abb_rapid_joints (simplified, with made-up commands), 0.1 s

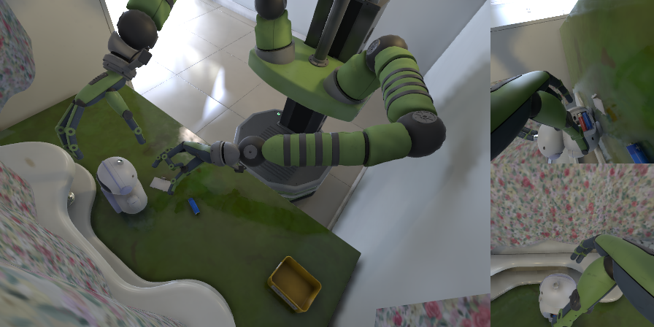R joints -17 42 -14 82 -56 2 83, 860 -107 195, 34 44 -83, 92 -31 21, 111, tips 15 -21 143, 23 105 144, 6 105 144. L joints 27 73 55 92 -133 2 -25, 802 -38 63, 88 -27 -39, 29 96 0, 53, tips 16 7 144, 15 -90 144, 6 -34 81. Torso joints 358. Camera 975 293 644, -50 -28 -82, -61 78 11
T_ROB_R: MoveAbsJ [-17.4,42.5,-14.5,82.0,-56.5,1.9,83.1], v10, fine, tool0;
T_ROB_R: g_MoveTo 110.8;
T_ROB_R: Set_thumb [15.2,-21.1,143.0];
T_ROB_R: Set_index [23.1,104.6,143.9];
T_ROB_R: Set_middle [6.1,104.8,143.7];
T_ROB_L: MoveAbsJ [27.3,72.9,55.5,91.5,-132.6,2.3,-25.4], v10, fine, tool0;
T_ROB_L: g_MoveTo 53.3;
T_ROB_L: Set_thumb [15.6,6.5,143.6];
T_ROB_L: Set_index [15.1,-89.6,143.5];
T_ROB_L: Set_middle [6.2,-33.9,81.1];
Set_torso [358.3];

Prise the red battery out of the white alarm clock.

T_ROB_R: MoveAbsJ [-21.2,47.7,-20.7,79.9,-53.9,-1.7,85.1], v300, fine, tool0;
T_ROB_R: g_MoveTo 103.1;
T_ROB_R: Set_thumb [15.2,-16.4,142.8];
T_ROB_R: Set_index [23.2,99.9,143.8];
T_ROB_R: Set_middle [6.1,100.0,143.7];
T_ROB_L: MoveAbsJ [26.5,72.8,54.6,90.3,-132.3,1.5,-25.3], v50, fine, tool0;
T_ROB_L: g_MoveTo 53.5;
T_ROB_L: Set_thumb [15.6,7.9,142.9];
T_ROB_L: Set_index [15.2,-89.8,143.5];
T_ROB_L: Set_middle [6.2,-33.9,81.2];
